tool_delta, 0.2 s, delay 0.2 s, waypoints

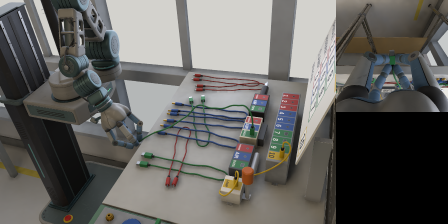R -216 788 922, 47 86 -19, 83 -35 43, 18, tips 0 -20 157, 22 0 158, 0 17 155, -14 0 155. Base. Camera 1634, -7 59 81, 99 12 0

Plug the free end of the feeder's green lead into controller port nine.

R500499502502503500496t500503499i495500498m500500499r499500500 B500500500
